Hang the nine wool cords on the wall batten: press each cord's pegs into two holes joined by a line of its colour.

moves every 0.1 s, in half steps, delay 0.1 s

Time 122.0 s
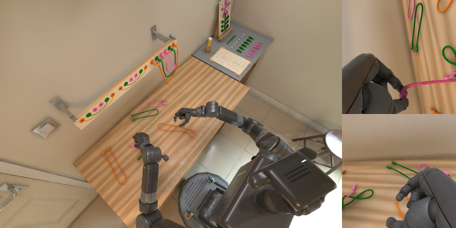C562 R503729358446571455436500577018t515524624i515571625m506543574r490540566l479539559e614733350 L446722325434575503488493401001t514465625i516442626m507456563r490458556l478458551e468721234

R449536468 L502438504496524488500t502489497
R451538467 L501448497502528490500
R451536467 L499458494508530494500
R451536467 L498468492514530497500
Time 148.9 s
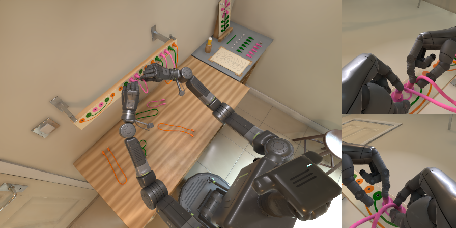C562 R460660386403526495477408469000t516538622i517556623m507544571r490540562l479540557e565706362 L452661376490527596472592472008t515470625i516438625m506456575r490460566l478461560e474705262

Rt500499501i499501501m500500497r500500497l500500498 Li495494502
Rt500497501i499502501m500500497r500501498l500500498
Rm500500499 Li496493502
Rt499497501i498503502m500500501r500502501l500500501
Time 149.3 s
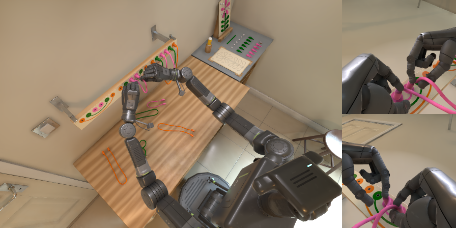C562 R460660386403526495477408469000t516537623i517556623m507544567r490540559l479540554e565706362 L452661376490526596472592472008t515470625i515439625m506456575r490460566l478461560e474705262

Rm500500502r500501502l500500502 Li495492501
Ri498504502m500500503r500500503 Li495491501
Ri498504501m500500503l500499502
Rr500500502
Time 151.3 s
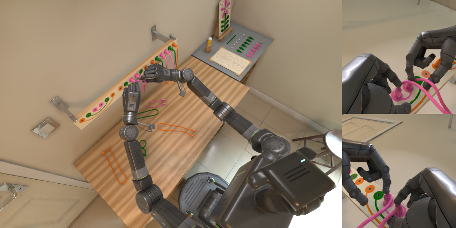C562 R461661385404527496475408470012t515526624i516564624m506544574r491541566l479539559e570708363 L453661373488528595474592470020t515475625i513423625m506456575r490460566l478461560e469706254

R543490475488508499500i499503500 L522504421496490500500i502511500e494544445
R547496478484510499500i500498500 L507514418493486499500i502513500e523568461
R551504480477512499500 L483532412488478499500i502509499
R550510483474514498500 L466542414487474500500
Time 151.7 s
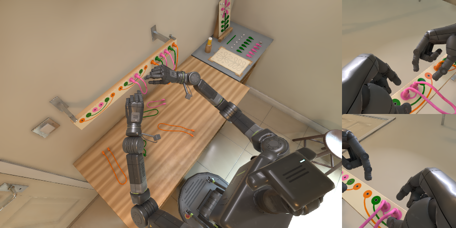C562 R470660382404528499473406479018t515524624i515572625m506544575r491541566l479539559e581712366 L457662358482531593477591465019t515475625i514427626m506456574r490460566l478461560e467714242

R546516485476514497500 L460544419488476502500
R543520487480512497500e585476521 L461542425488478502500
R538520487481510498500e555502501 L464538435488480502500
R531522486483508498500e522542477 L465536441488480502500
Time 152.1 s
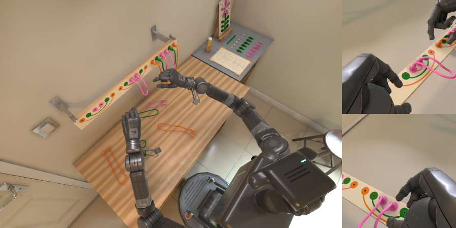C562 R480663380405530504470405497018t515524624i515570625m506544574r491541566l479539559e600708370 L450671341466539586483587454016t515475625i515431625m506456574r490460566l478461560e471725231

R529522492482510496500e499568460 L463536442488480502500
R534532496478514493500e491582448 L456544433485478501500
R540536499476516492500e494580440 L450550425482474500500
R543540500476516492500e497570443 L447552419479472502500
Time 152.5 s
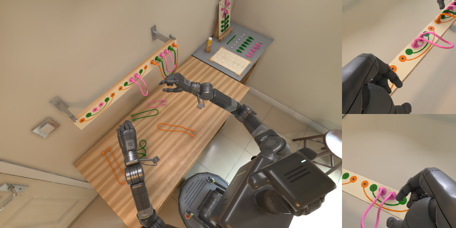C562 R486669379406534507467406512018t515524624i515570625m506544574r491541566l479539559e602720364 L442680329454546576489582444016t515475625i515431625m506456574r490460566l478461560e473730223

R541540501475516491500e502556447 L446552422479472502500
R538544500476516488500 L445554425478472500500
R537542501476514488500 L443554426478472500500
R537544501475514486500 L442556424475472499500
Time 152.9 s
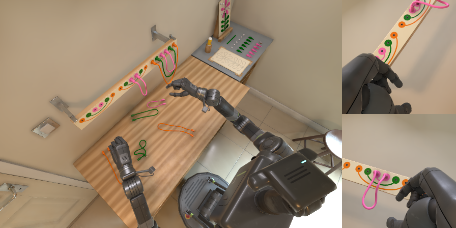C562 R495677380410541511464412532018t515524624i515570625m506544574r491541566l479539559e603732353 L430691312441555559501573432016t515475625i515431625m506456574r490460566l478461560e476733212

R538542503475512486500 L443556426475472499500
R538544503476510483500 L441554425475472499500
R536544504476506483500 L442556427475472499500
R536544504476506483500 L443554428474472498500
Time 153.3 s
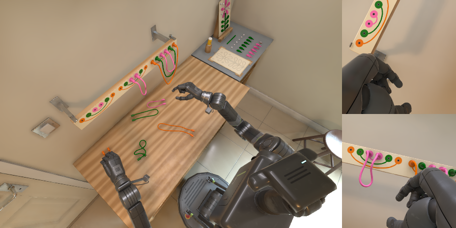C562 R502687380415552510459424550018t515524624i515570625m506544574r491541566l479539559e606737347 L418703296432564536515561422016t515475625i515431625m506456574r490460566l478461560e477733202

R534544505476504483500 L441558429476472497500e511508486
R534544505476502483500 L439556430476472497500e513510495
R535544507474500484500 L440560432475472495500e509508495
R535544507473500483500 L440558432473472496500
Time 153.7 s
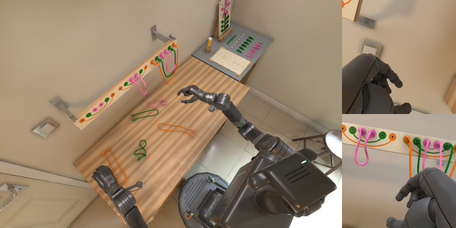C562 R509697381422562503453438563018t515524624i515570625m506544574r491541566l479539559e611737346 L406715281429569511532546417016t515475625i515431625m506456574r490460566l478461560e479734198

R535546507473500483500 L440562432473472496500
R535544507474498484500 L438560433475472495500
R535546507474496484500 L437562436475470495500
R534546509473496487500 L436564438475470495500
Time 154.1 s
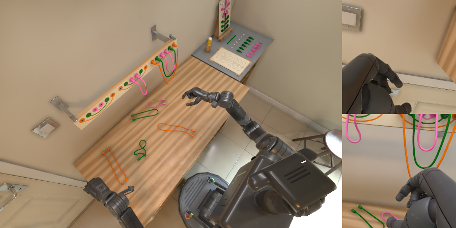C562 R517707382430570490446457573018t515524624i515570625m506544574r491541566l479539559e618736346 L394728266432572485550530418016t515475625i515431625m506456574r490460566l478461560e479734197

R534548509473496487500 L435570444475470495500
R534548509473496487500 L434574451475470495500
R533546508473494487500 L435576466478472496500
R531540507471494488500 L445574490482476496500
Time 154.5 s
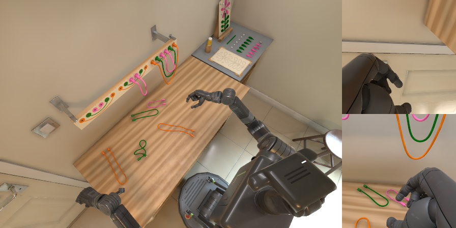C562 R524716383437573474441476577018t515524624i515570625m506544574r491541566l479539559e624734346 L381742253441569459567514427016t515475625i515431625m506456574r490460566l478461560e477733201

R523532506472494490500 L457564509486482498500
R519524506476496492500 L472548519
R513516504483496493500 L484530517497498499500
L494514510
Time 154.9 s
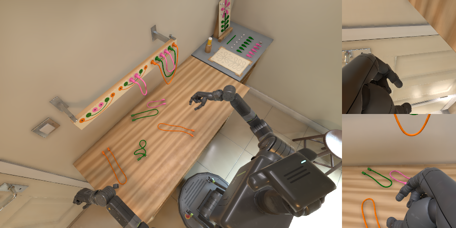C562 R529724384444571458437496578018t515524624i515570625m506544574r491541566l479539559e627732347 L372755252449565444576505436016t515475625i515431625m506456574r490460566l478461560e474731212

hold
L501498497501500502500
hold
hold
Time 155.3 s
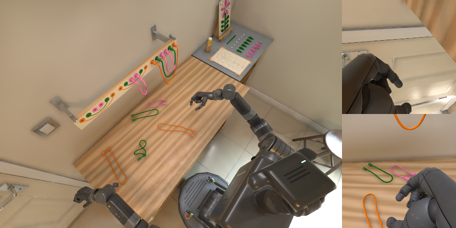C562 R530725384445571455436500577018t515524624i515570625m506544574r491541566l479539559e627731348 L371757253449566444576505435016t515475625i515431625m506456574r490460566l478461560e473731214

hold
hold
hold
R501498502 L501500502
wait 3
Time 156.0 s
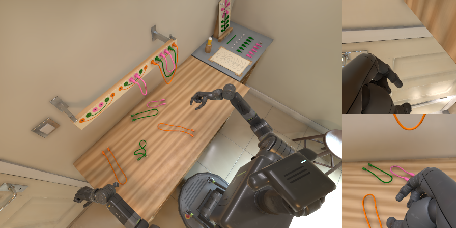C562 R530725385445571455436499577018t515524624i515570625m506544574r491541566l479539559e627731348 L371757253449565444576505435016t515475625i515431625m506456574r490460566l478461560e473731214

B500499498
B501492487
B503481469
B504471452
B504465442
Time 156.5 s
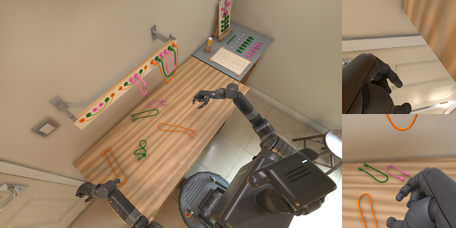C562 R537724388444571458439499580018t515524624i515570625m506544574r491541566l479539559e633731349 L372758264447566447573505432016t515475625i515431625m506456574r490460566l478461560e474731221

B503464441
B503466446
B503474458
B502486475
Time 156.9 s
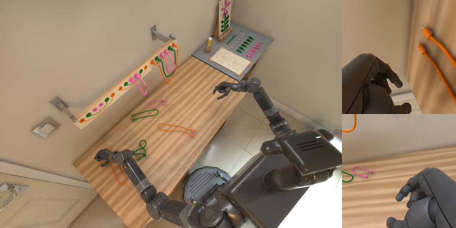C562 R571725406437571468454500589018t515524624i515570625m506544574r491541566l479539559e658731349 L388757312438565457561505421016t515475625i515431625m506456574r490460566l478461560e479731251

B501494488
B504492484
B508482467
B511473450
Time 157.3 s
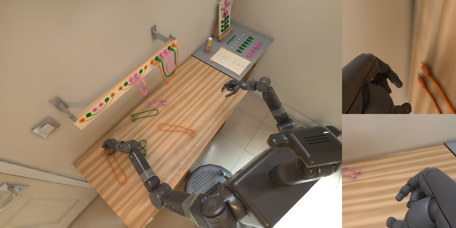C562 R582724408435571472460499591018t515524624i515570625m506544574r491541566l479539559e666731348 L393758326436566461556505417016t515475625i515431625m506456574r490460566l478461560e482731261

B513467442
B514466442
B512470448
R494494492500500500500 B508479461
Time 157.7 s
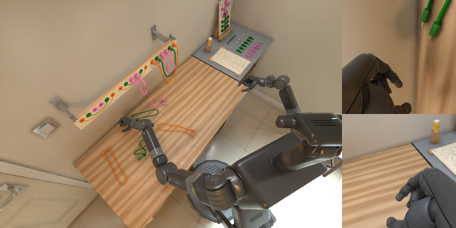C562 R615725420431571483475500597018t515524624i515570625m506544574r491541566l479539559e686731345 L415757370430565472541505409016t515475625i515431625m506456574r490460566l478461560e490731290

R492492488 B504489478
hold
hold
hold
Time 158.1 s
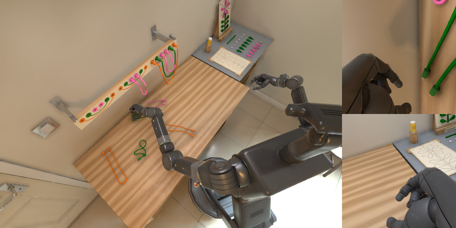C562 R630725422430570488483500599018t515524624i515570625m506544574r491541566l479539559e695731342 L426757387428565477534505406016t515475625i515431625m506456574r490460566l478461560e495731302

hold
hold
hold
hold
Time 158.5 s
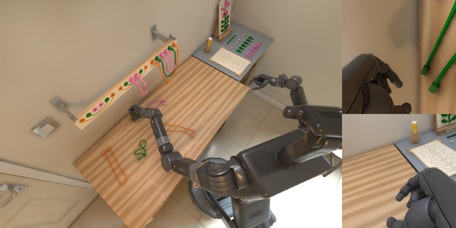C562 R628725422430571488483500598018t515524624i515570625m506544574r491541566l479539559e695731342 L425758386428565477534505406016t515475625i515431625m506456574r490460566l478461560e495731302

hold
L499502498
L500520500500504500500
L500542500500508500500
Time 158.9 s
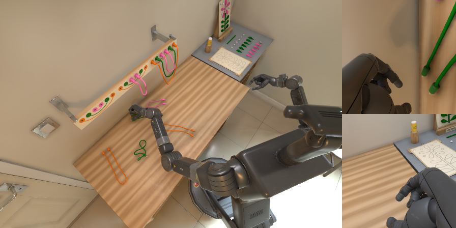C562 R629725422430571488483500599018t515524624i515570625m506544574r491541566l479539559e695731342 L425758387428565477534505406016t515475625i515431625m506456574r490460566l478461560e495731302

L500560500500508500500
L500562500500506500500
L500550500
L502534499
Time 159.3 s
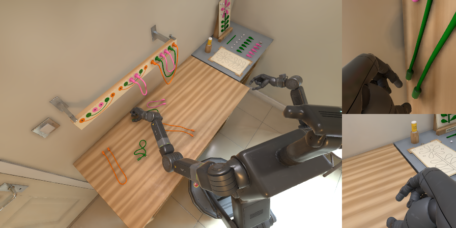C562 R629725422430571488483500599018t515524624i515570625m506544574r491541566l479539559e695731342 L425768387427565480530505405016t515475625i515431625m506456574r490460566l478461560e496732301

L502518499
hold
hold
Lt503500500
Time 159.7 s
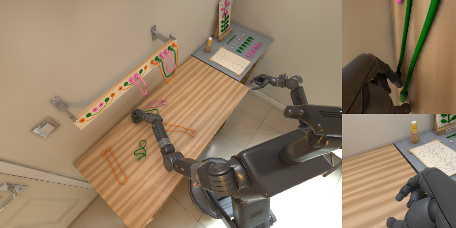C562 R629725422430571488483500599018t515524624i515570625m506544574r491541566l479539559e695731342 L426773387427565481529505405016t513475624i515431625m506456574r490460566l478461560e497733302

hold
L499502498t502495500i500504500
L499504498
Lt502495500i500505500
L497504499t503494500i500505500
Lt503494500i500505500
